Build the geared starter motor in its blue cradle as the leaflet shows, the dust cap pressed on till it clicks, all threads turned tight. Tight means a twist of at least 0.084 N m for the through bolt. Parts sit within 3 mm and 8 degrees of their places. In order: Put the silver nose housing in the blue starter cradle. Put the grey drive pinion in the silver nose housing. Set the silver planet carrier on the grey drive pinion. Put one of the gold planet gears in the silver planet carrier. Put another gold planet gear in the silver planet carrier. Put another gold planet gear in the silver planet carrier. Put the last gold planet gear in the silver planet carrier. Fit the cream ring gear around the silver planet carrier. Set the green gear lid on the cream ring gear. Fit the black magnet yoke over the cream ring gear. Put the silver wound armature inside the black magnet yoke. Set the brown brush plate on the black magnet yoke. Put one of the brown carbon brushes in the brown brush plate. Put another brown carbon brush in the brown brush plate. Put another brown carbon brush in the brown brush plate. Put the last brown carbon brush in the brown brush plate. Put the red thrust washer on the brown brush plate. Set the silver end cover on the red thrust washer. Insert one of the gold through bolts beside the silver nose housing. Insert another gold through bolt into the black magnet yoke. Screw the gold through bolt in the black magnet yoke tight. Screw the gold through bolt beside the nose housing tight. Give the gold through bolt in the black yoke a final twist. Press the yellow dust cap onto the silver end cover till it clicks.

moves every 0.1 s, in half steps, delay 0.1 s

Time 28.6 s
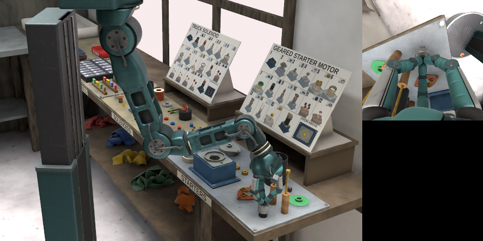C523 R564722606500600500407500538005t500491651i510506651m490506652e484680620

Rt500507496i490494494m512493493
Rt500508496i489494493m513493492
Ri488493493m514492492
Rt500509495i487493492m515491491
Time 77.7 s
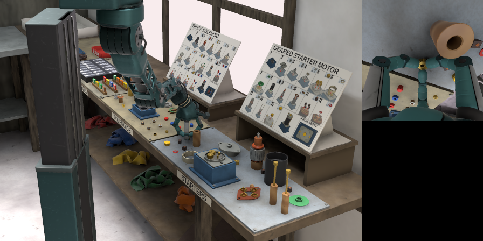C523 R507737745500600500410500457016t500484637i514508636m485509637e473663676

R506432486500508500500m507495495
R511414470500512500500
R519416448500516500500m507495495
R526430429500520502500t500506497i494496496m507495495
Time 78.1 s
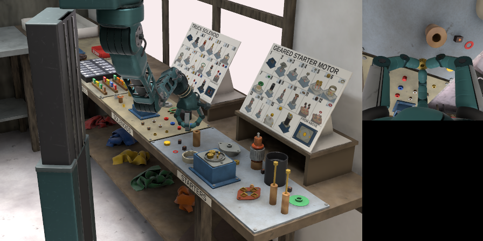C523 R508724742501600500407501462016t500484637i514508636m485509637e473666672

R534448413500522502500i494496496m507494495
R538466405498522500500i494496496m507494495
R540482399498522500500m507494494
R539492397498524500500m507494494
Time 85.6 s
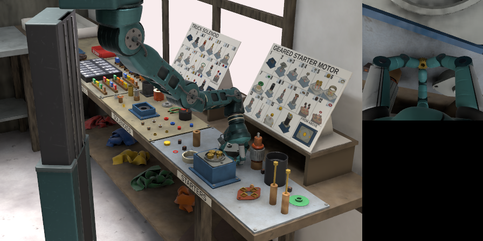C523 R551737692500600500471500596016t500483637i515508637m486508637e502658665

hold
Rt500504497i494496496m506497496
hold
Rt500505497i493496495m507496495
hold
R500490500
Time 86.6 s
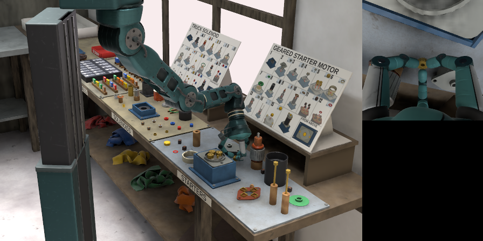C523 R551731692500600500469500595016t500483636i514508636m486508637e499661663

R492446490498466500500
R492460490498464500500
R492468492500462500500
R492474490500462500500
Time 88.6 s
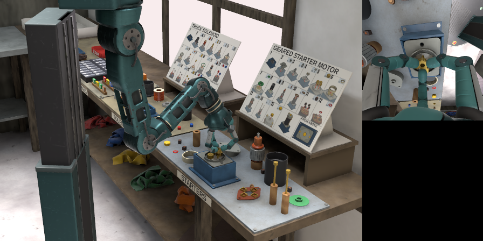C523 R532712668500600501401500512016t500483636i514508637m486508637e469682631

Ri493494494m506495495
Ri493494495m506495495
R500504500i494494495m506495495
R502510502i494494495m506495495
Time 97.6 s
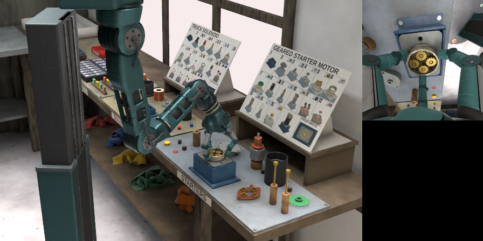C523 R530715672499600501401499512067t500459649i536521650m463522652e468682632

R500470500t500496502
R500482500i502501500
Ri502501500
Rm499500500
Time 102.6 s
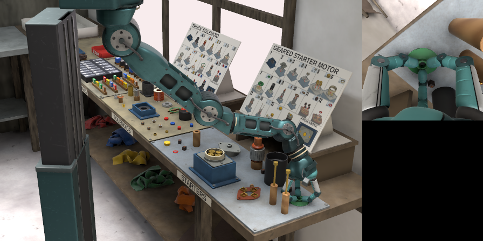C523 R596737627500600500417500556019t500482637i515509637m485509637e520657630

Rt500502497i496498496m505497496
hold
Ri496498497
Rt500503498i495497497m505497497
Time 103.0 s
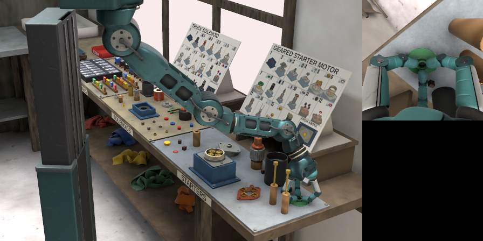C523 R596737627500600500417500556018t500482636i515508636m485509636e520657630

Rt500504498i494497496m506496496
Ri493496496
R500498500t500505497m507496495
R502480500i492495495m508495495
R502458500
R500430500
R498406500500498500500
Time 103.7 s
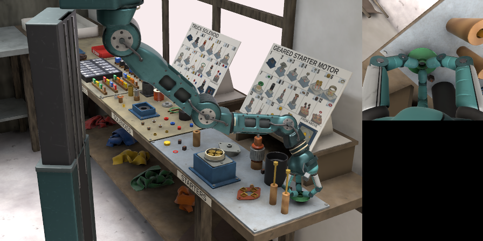C523 R596731627500600500417500556018t500482636i515508636m485509636e518659629

R494394502
R488394508
R467406523500498502500
R445424537
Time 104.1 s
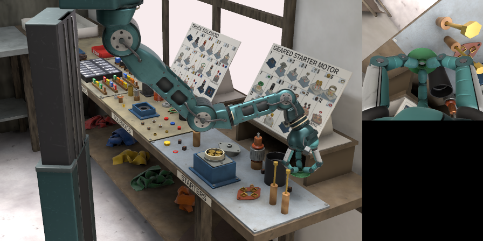C523 R594708628501600500417501556018t500482636i515508636m485509636e515662629

R425452550500498502500
R415478560
R408494564500498502500
R408500564
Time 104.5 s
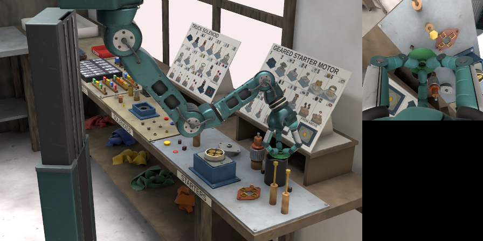C523 R578699639501600500416500554018t500482636i515508636m485509636e506668634

R408502562500498502500
R408502562
R408502564
R408502564500498502500
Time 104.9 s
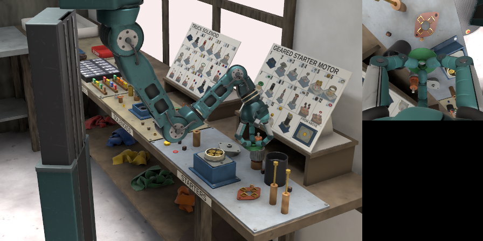C523 R557699653500600500415500553018t500482636i515508636m485509636e493675638

R408504564
R410512562
R421530556
R433548546500498500500
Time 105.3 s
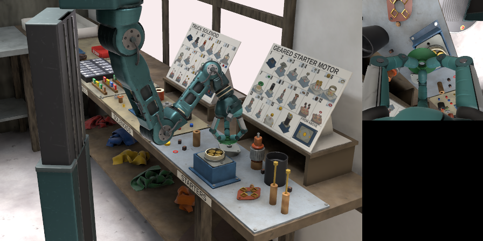C523 R538701666500600500415500552018t500482636i515508636m485509636e481678640

R459554529
R484546512i492495494m508494494
R496526502502500502500
R500510500
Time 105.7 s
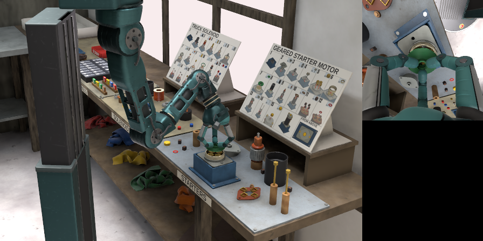C523 R530711672500600500414500551018t500482636i515508636m485509636e473681638

hold
hold
hold
hold
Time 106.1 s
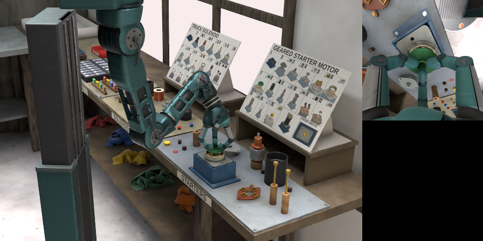C523 R530711672500600500414500551018t500482636i515508636m485509636e473681638

R498506502502500500500
R498514504504500500500
R498518502
R498516500
R498510500
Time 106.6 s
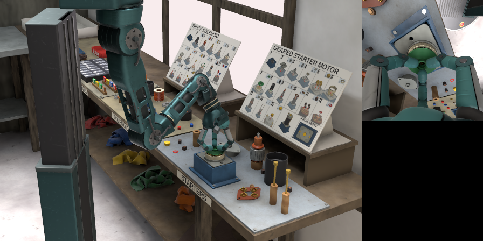C523 R530714672500600502414499551018t500482636i515508636m485509636e472681637

R500504500
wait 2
R500502500t500502499i496497497m504497497
R500500500t500500501i499500500m501500500
Rt500499500i501500500m499500500
R500496500t500498500i502501500m498501500
R500484500t500497500i503502500m497502500
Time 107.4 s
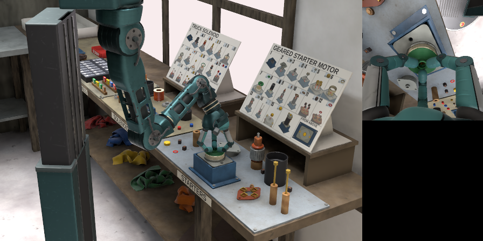C523 R530715672500600502414499551019t500482636i515509636m485509636e472681636

R504468498t500494500i506504500m494504500
R522454495t500489501i510506500m490506500
R544448489500498500500t500487505i514508506m487508506
R570462484t500485511i515509513m486508512
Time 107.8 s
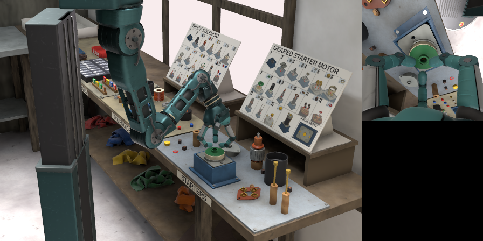C523 R532708672500600502414499551032t500475636i521512636m479512636e475680638

R591482480498498500500t500483515i516509515m486508514
R599494476498498500500t500482511i515509510m484509510
R599500476498496498500t500488505i510506504
R597504476
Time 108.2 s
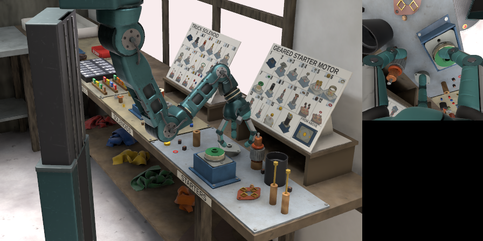C523 R550703668499600501413499550076t500453652i541523651m461523651e487676642

R597504476500498498500
R595504478500498498500t500499499
R589506480t500499500
R568504484500498498500
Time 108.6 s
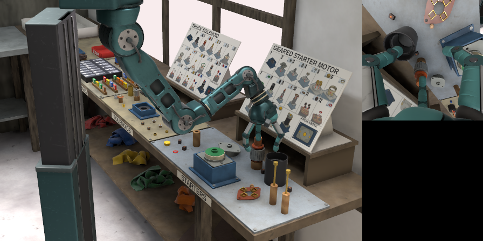C523 R571704662499600501412499548089t500447652i546526652m455526653e500669643

R546502491
R522502497
hold
hold
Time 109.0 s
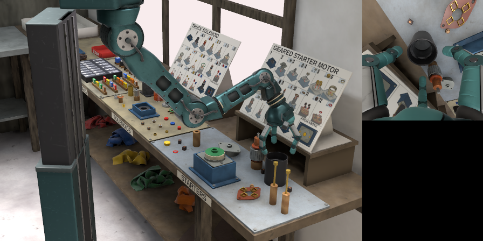C523 R582705660500600501412499547089t500447653i546526652m454526653e508664643

hold
R500500500
R500508498498500500500
R500520494
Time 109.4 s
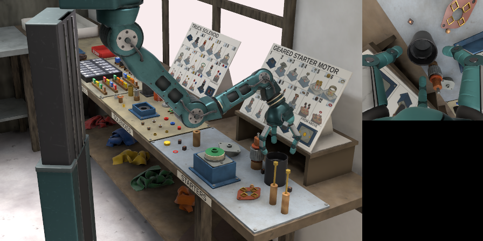C523 R582705660500600501412500547089t500447653i546526652m454526653e508665643

R500530494
R500536496
R500536498
R500528500
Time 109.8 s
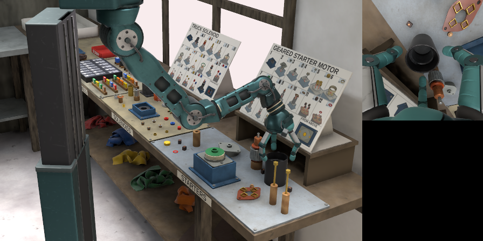C523 R582712659500600500412500547089t500447653i546526652m454526653e507666643

R500516500
R500506500
hold
hold
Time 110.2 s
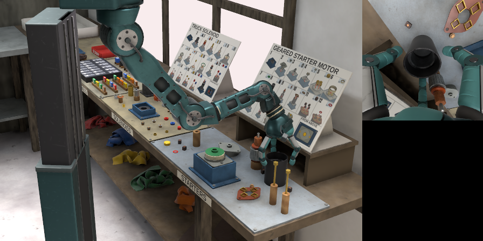C523 R582715659500600500412500547089t500447653i546526652m454526653e506666642

Rt500503500i497498500m502499500
Rt500505500i495497500m504498500
Rt500505500
Rt500505500i496498500m504498500
Rt500505500i496498499m504497500
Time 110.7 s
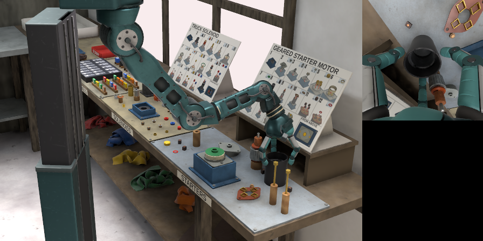C523 R582715659500600500412500547080t500451653i541524652m458524653e506666642

Rt500505498i496498498m504497499
Rt500505496i496498497m504497497
Rt500501499i496498495m501500500
Rt500511500i486492497m514492498
Rt500521497i474485492m527484493
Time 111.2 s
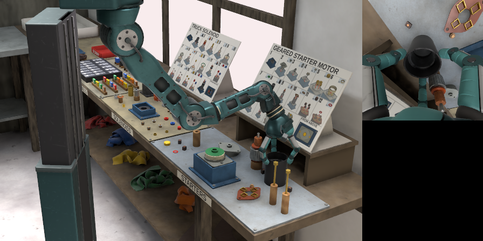C523 R582715659500600500412500547073t500456650i538522649m461523651e506666642

Rt500530491i465480486m537479484
hold
hold
hold
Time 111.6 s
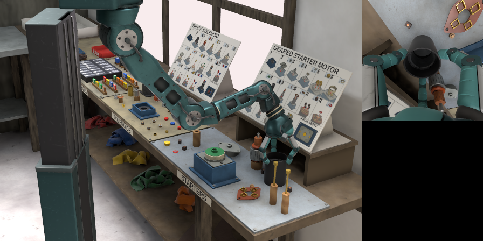C523 R582715659500600500412500547068t500458652i536521649m462522652e506666642

R502496500
R502494500
R502488500
R502482498
R500474500500498500500
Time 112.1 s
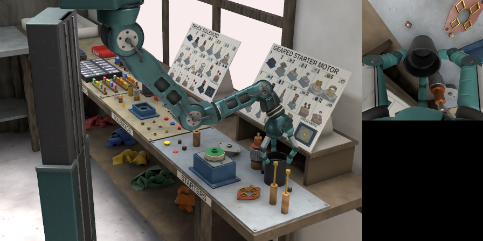C523 R582714659500600500412500547068t500458652i536521650m462522652e506666642

R498466500500496500500
R492434502500488498500
R484408502500482500500
R470400507500476500500
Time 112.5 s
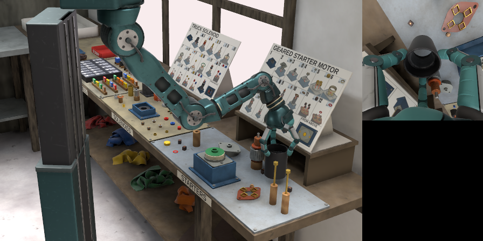C523 R581704659500600500409501541068t500458652i536521650m462522652e506666642

R454404511500472500500
R434420516500470500500
R417438520500468500500
R403460524500466502500
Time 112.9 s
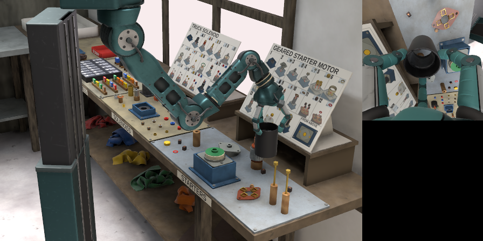C523 R570686662501600500402501521068t500458652i536521650m462522652e504667643

R399478526500468502500
R397492524500468502500
R397498524500470502500
R399504524500474502500
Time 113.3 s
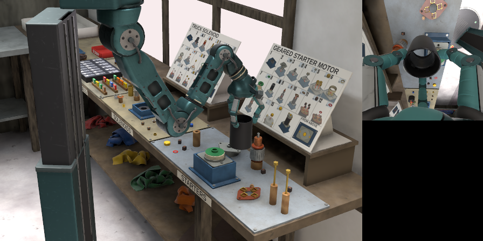C523 R549683667501600500400501497068t500458652i536521650m462522652e494673644

R407510524500476502500
R432516516500484502500
R458518509500490502500
R482510504
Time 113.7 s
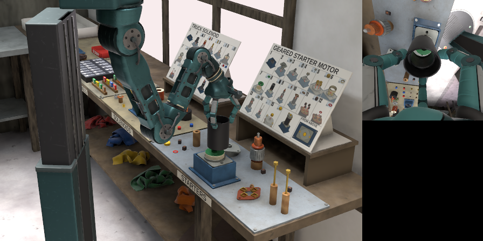C523 R531686672501600499402501482068t500458652i536521650m462522652e481678641

hold
R500496500
hold
Ri467482486m536478484
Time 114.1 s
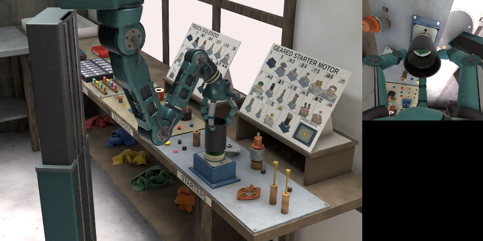C523 R530687672500600499402500481068t500458652i536521650m462522652e479679640

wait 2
R498494498i467482485m536478483
Ri467482485m536478483
Ri467482485m536478483
Ri467482485m536478483
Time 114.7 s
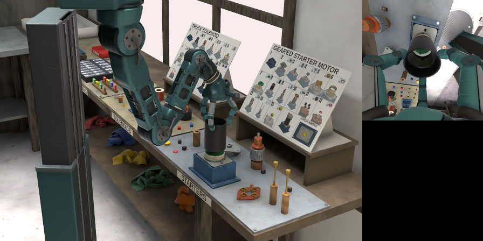C523 R530687672500600499402500481068t500458652i536521650m462522652e479679640

Rm536478483
R498502500m536478483
R498514498m536478483
R498518498m536478483
R500516498m536478483
R500516498m536478483
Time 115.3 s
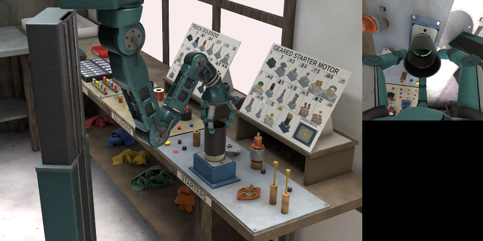C523 R530691672500600499402500481068t500458652i536521650m462522652e477680639

R498516498i467482486m535478483
R498510500i467482486m535478483
R498502500i467482486m535478483
Ri467482486m535478483
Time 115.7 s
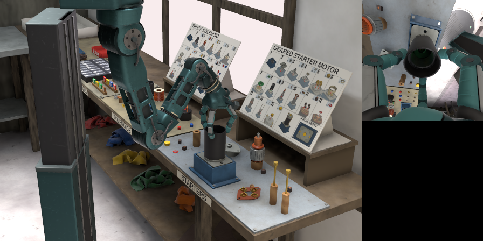C523 R530695672500600499402500481068t500458652i536521650m462522652e475681636

Ri467482486m535478483
Ri467482486m535478483
R500500500t500515496i482490495m519488494
R500498500t500499500i499500500m501500500
Rt500499501i501500502m499500501
R500496498t500499501i501501502m499501500
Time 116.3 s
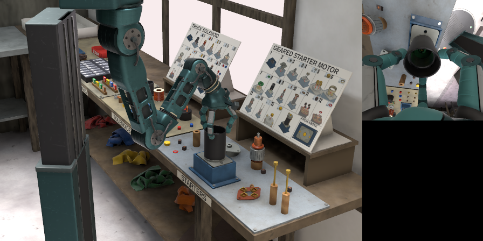C523 R530695672500600499402500481071t500456652i537521651m461523652e475681636

R500490498t500499501i501501502m499501500
R500482500t500498500i502501501m498501500
R498474500t500495500i505503501m496502500
R498470500i504503500m497502500
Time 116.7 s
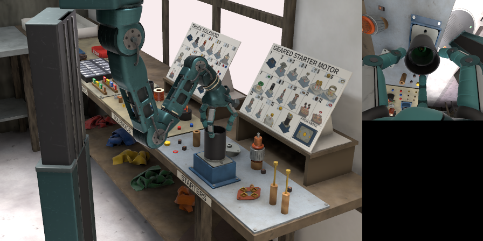C523 R530692672500600500402500481076t500453653i539523653m459524653e476680637

R500476500
hold
Ri501501500
hold
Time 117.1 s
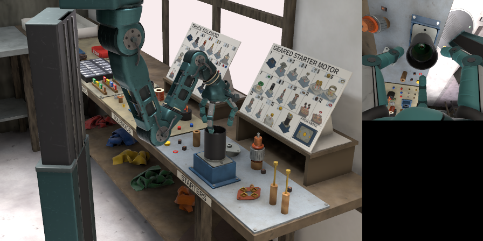C523 R530688672500600500402500481084t500450653i543525653m456525653e478679640

hold
hold
hold
R502500500
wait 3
R512486504500504500500t500506500i495497500m505497500
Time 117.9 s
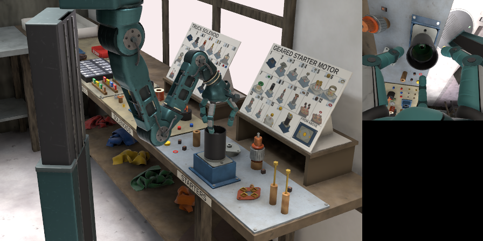C523 R530688672500600500402500481084t500450653i543525653m456525653e479679640

R528472511500508500500t500511493i490494492m510494493
R555472521500514500500t500512490i490494490m510494491
R581482530500520500500t500511486i490494486m510494486
R595490536500526500500t500510490i493496492m507496492
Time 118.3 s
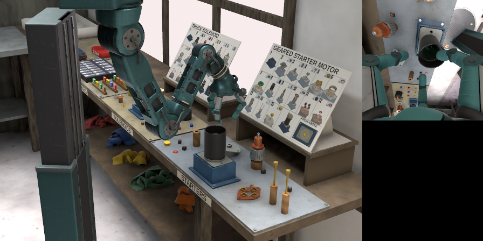C523 R539683675500600500401500489059t500462645i533519645m467519645e485676645

R599500536500530498500t500507498i494497500m506497500
R597518536502530498500t500496505i500500498m501500498
R589538534502530498500t500497501i498499497m502499497
R569562526500528498500t500499496i500500496m500500496
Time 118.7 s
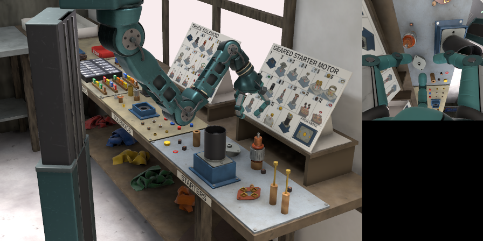C523 R560685683499600500401499511048t500466642i527516639m473516640e499667652

R548578517500524498500t500505494i498499498m501499498
R524572509502518498500t500505496i494497497m504498497
R508552504502510496500t500509495i487492493m511494493
R500528500500506498500t500501500i501500500m500500501
